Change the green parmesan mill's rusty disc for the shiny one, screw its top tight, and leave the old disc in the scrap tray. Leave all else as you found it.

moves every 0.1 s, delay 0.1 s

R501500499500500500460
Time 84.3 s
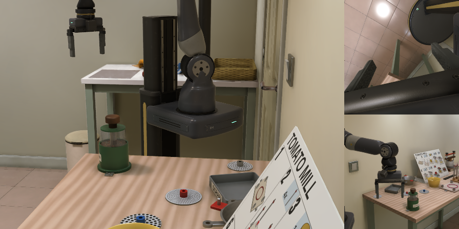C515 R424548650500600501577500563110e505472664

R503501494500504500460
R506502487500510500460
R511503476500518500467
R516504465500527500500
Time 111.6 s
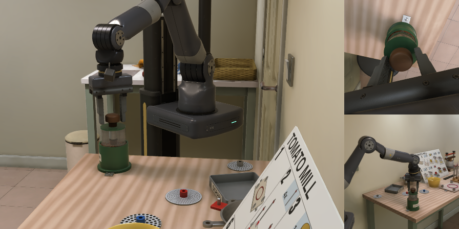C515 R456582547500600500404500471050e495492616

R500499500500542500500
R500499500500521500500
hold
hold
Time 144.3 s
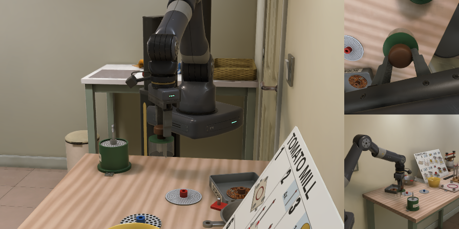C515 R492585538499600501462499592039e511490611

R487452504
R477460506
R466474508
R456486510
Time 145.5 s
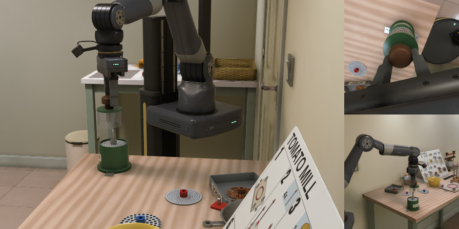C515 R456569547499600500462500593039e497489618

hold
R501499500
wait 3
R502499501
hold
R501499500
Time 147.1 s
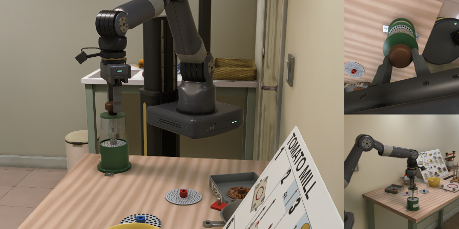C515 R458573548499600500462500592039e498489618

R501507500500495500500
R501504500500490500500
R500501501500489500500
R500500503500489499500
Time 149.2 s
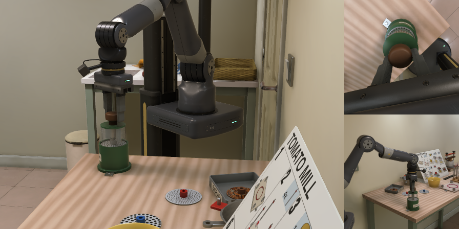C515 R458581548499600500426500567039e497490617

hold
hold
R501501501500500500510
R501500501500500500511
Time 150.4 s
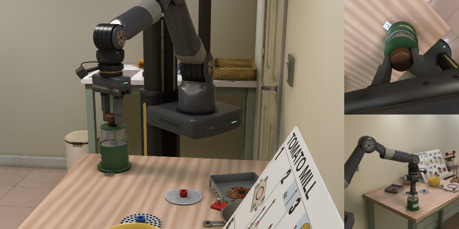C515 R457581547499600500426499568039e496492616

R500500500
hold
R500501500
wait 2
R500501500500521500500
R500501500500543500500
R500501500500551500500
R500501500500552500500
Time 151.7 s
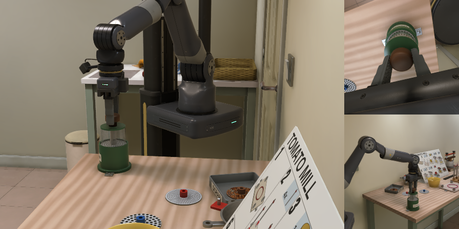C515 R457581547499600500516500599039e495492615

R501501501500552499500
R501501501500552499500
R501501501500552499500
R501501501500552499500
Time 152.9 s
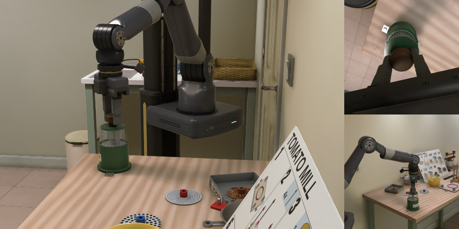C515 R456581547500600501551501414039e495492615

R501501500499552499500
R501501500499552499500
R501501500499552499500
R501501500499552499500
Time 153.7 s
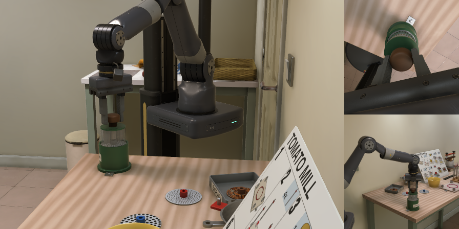C515 R456582547500600500415500448039e495492615

R501501500500552500500
R501501500500548500500
R501501500500531500500
hold
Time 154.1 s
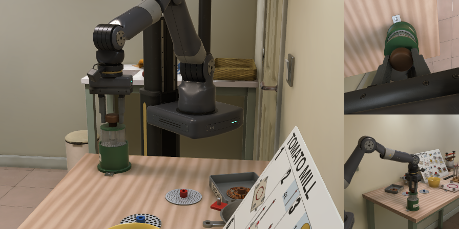C515 R456582547499600500402499520039e495492615

hold
hold
R500501500500500500511
hold
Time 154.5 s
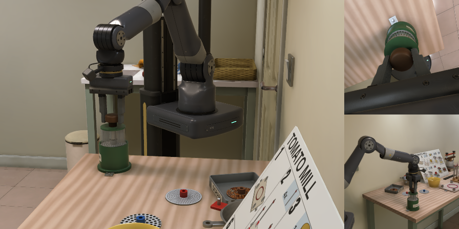C515 R456582547499600500404499529039e495492615

hold
R501499501
R501499501499488500500
R501499501499466500500
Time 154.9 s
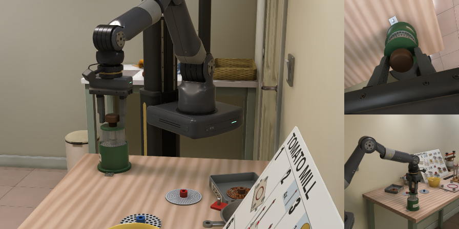C515 R456582547499600500404499529050e495492615

R500499501500451500500
R500499500500445500500
R501500500499445500500
R501500501499445500500
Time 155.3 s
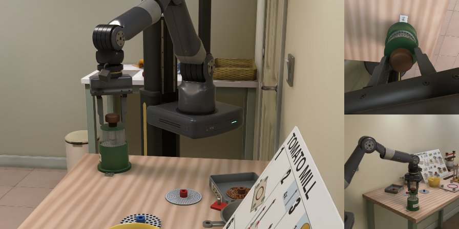C515 R456582547500600500406500465050e495492615

R500499501500445501500
R500499501500445501500
R501499501500445500500
R501499501500445500500
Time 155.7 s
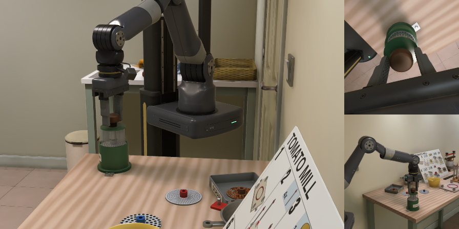C515 R456582547500600500463500407050e495492615

R501500501499445500500
R501500501499445500500
R500499501500445500500
R500499500500445500500
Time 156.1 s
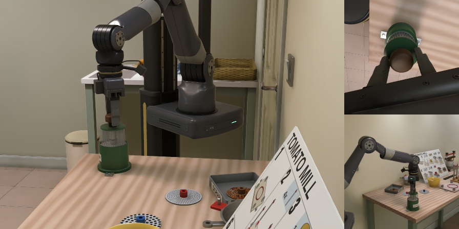C515 R457582547501600499534499406050e495492616

R500499500500446500500
R500499501499445501500
R501500501499445501500
R501500501500445500500
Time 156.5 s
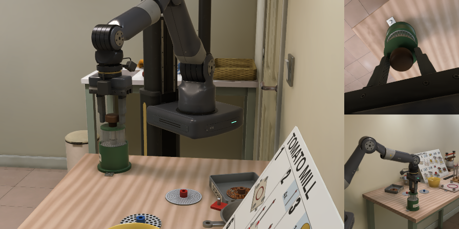C515 R456582547501600500596499472050e495492615

R501499501500445500500
R500499500500446500500
R500499500499445501500
R500500500499445500500
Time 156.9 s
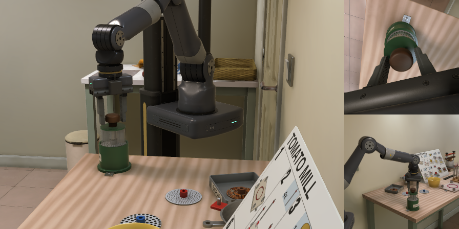C515 R457582547500600501585499553050e495492615

R501499501500445500500
R501499501500445501500
R501499501499446501500
R500499501499445500500
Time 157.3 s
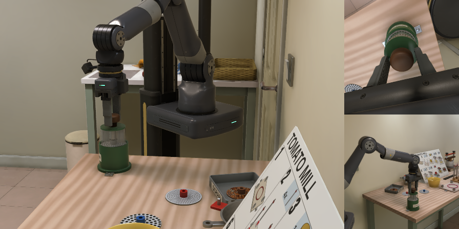C515 R457582547499600501518499598050e495492615

R500499501500445500500
R500500500500446500500
R501500500500458500500
R501499501500480500500
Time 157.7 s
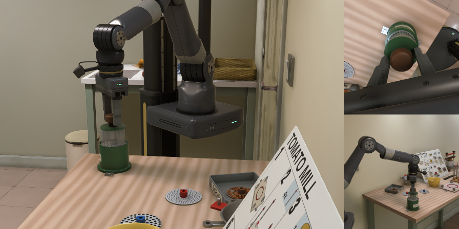C515 R456582547499600500448500585050e495492615

R501499501
hold
R500500501500500500460
R500499501500500500460
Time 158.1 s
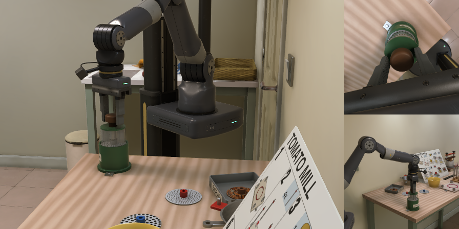C515 R457582547500600500426500567050e495492615

R500499501500500500460
R501499500499500500490
R501499500499500500490
R501499500500500500490
R501499500500512500500
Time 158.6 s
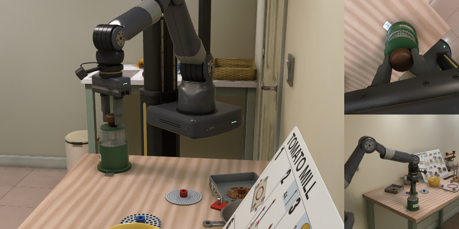C515 R456582547500600500426499567039e495492615

R501499500500535500500
R501499501500550500500
R501499501500554500500
R501499501500555500500
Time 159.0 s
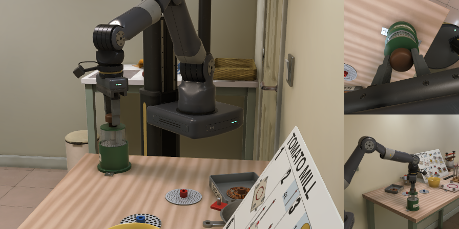C515 R456582547500600500453500588039e495492615

R501499501500555500500
R501499500501555500500
R501499500501555500500
R501499500501555499500
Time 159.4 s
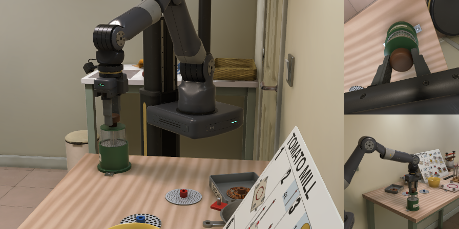C515 R456582547499600500544500590039e495492615

R501499500501555499500
R501499500501555499500
R501499500500555499500
R501499500500554499500
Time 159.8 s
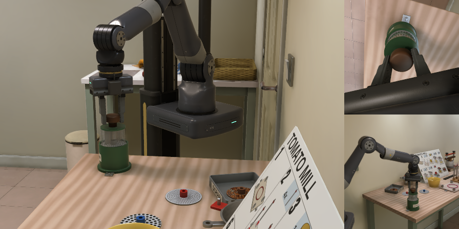C515 R456582547499600500596501528039e495492615

R501499500500555499500
R501499500500554498500
R501499500500555498500
R501499500500555498500
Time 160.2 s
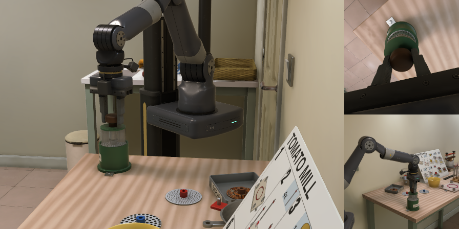C515 R456582547499600501585501448039e495492615

R501499500499555498500
R501499500499555499500
R501499500499555499500
R501499500499554499500
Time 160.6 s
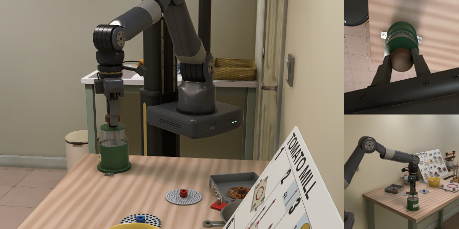C515 R457582547500600501518501402039e495492615

R501499500499555499500
R501499500499555499500
R500499500499555499500
R500499500499555499500
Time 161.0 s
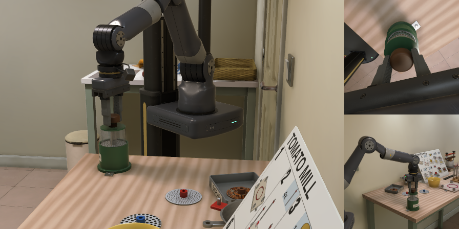C515 R457582547500600500440500420039e495492615

R500499500499555500500
R501499500499555500500
R501499500499554500500
R501499500499543500500
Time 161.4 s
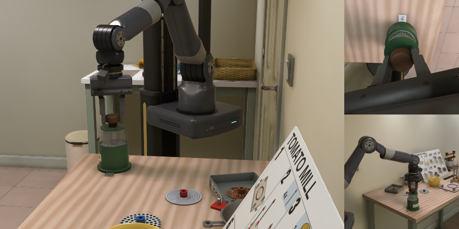C515 R456582547500600500400500491039e495492615

R501499500499520500500
hold
hold
R501499500499500500511
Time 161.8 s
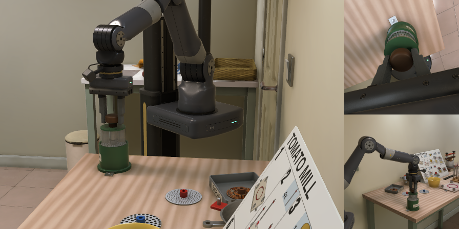C515 R456582547500600500405499530039e495492615

hold
hold
R500500501
R500500501500496500500
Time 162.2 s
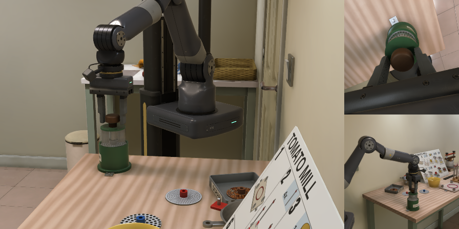C515 R457582547500600499405500530050e496492615

R500499501500477500500
R500499501500456500500
R500499501500447500500
R501500501499446500500
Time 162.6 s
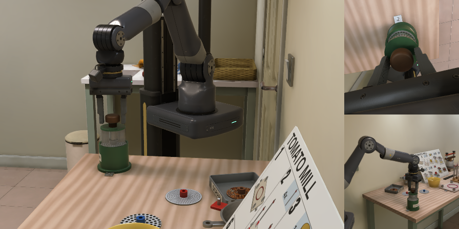C515 R457582547500600500400500495050e495492615

R501500501499445500500
R500499501500445501500
R500499500500444501500
R501500500499445500500
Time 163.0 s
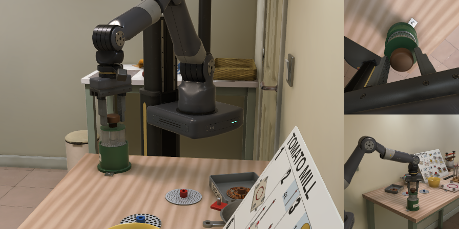C515 R456582547500600500436500423050e495492615

R501500501499446500500
R500499501500446500500
R500499501500445500500
R501500501500445500500
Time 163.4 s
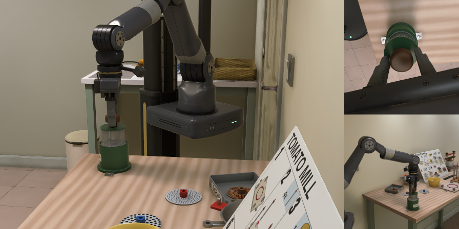C515 R457582547501600500514499401050e495492615

R501499501500445500500
R500499501499445501500
R500500501499445501500
R501499501500446500500
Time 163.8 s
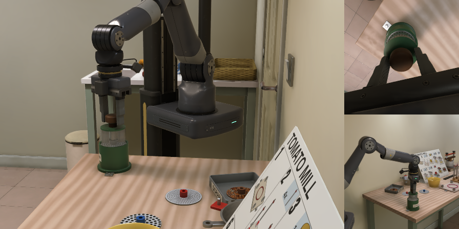C515 R457582547501600500583499444050e495492615

R501499500500446500500
R500499500500446500500
R500500501500445500500
R501500501499444500500
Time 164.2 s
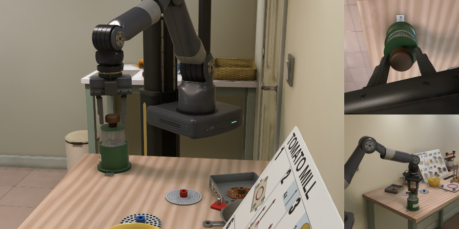C515 R457582547501600501597499523050e495492615

R501499501499445501500
R500499500499445501500
R500499500500446500500
R500500501500445500500
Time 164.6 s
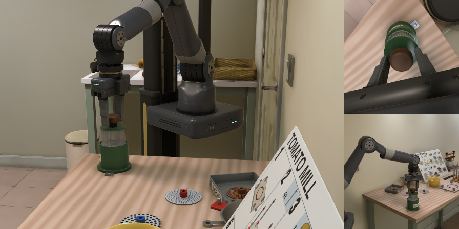C515 R457582547500600500548500588050e495492615

R501500501500445500500
R501499501499445500500
R501499500499445500500
R500499501500449501500
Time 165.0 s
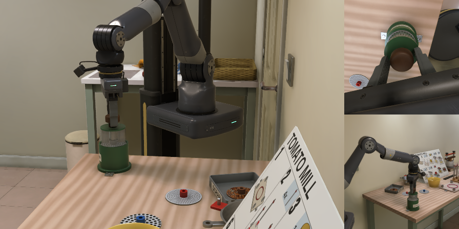C515 R457582547500600500466500594050e495492615

R500499501500469501500
R501499500500489500500
hold
R501500501500500500460
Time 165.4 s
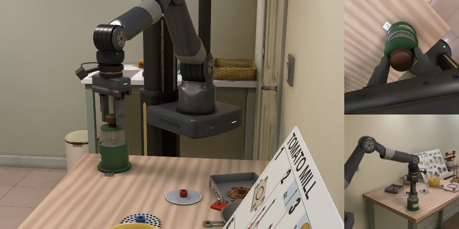C515 R456582547499600500426499567050e495492615

R500500501499500500460
R500499501499500500460
R501499500500500500490
R501499500500504500490
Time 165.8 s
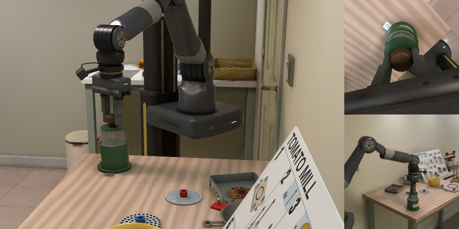C515 R456582547499600500426499567039e496492615

R501499500500524500490
R500499500500544500500
R500499500500553500500
R501499500500555500500
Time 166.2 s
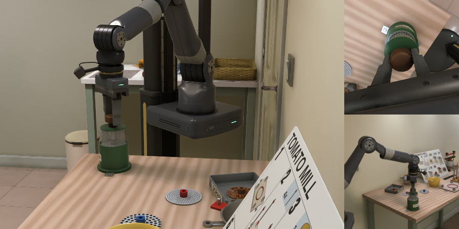C515 R456582547499600500453499588039e495492615

R501499500500555499500
R501499500500555499500
R501499500500555499500
R501499501500555499500
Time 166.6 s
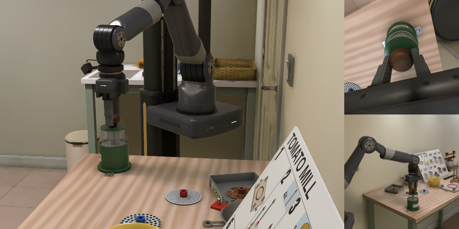C515 R456582547499600501534500594039e495492615

R501499501500555499500
R501499500500555499500
R501499500500555499500
R501499500500555499500
